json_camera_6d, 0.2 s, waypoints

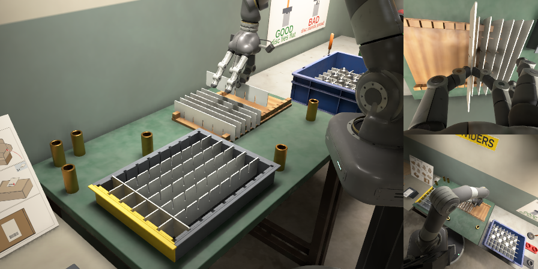R 134 -184 1343, -12 90 42, -66 24 -71, 0, tips 0 -10 175, 30 105 172, 0 9 177, -30 105 172. Base. Camera 1501, 2 -86 -51
{"arm": {"position": [0.134, -0.184, 1.343], "rotation": [0.744, 0.358, -0.565, -0.658, 0.242, -0.713], "gripper": 0.000, "thumb": [0.000, -0.010, 0.175], "index": [0.030, 0.105, 0.172], "middle": [0.000, 0.009, 0.177], "ring": [-0.030, 0.105, 0.172]}, "base": [0.000, 0.000, 0.000]}

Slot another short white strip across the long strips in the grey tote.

{"arm": {"position": [0.119, -0.182, 1.302], "rotation": [0.745, 0.353, -0.566, -0.657, 0.241, -0.714], "gripper": 0.000, "thumb": [0.000, 0.009, 0.164], "index": [0.030, 0.099, 0.174], "middle": [0.000, -0.024, 0.158], "ring": [-0.030, 0.100, 0.174]}, "base": [0.000, 0.000, 0.000]}
